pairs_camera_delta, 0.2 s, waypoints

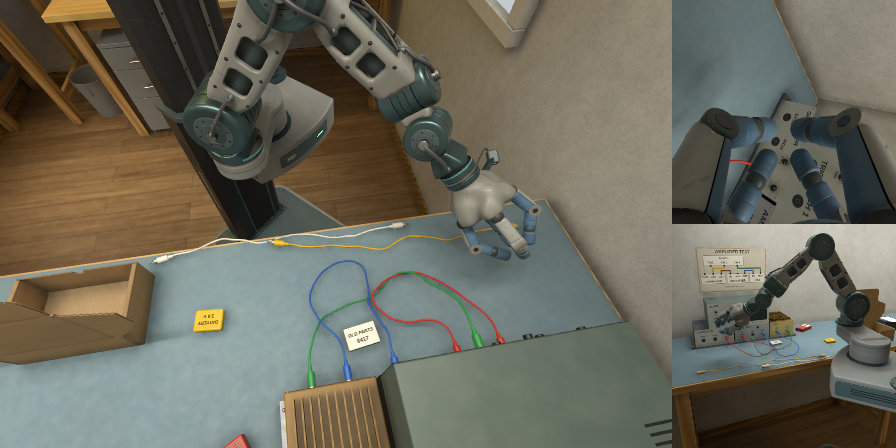R 324 37 565, 67 70 24, -7 39 -92, 26, tips 0 -22 158, 22 0 157, 0 22 157, -23 0 157. Base. Camera 664, -1 -53 -85

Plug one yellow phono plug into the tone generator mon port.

position x=+15 y=-10 z=+21 rotation rx=+0.5 ry=-5.7 rz=-7.7 thumb thumb_x=+0 thumb_y=+1 thumb_z=+0 index index_x=+0 index_y=+0 index_z=+0 middle middle_x=+0 middle_y=+0 middle_z=+0 ring ring_x=+0 ring_y=+0 ring_z=+1 | base forward=+0 left=+0 turn_left=+0.0
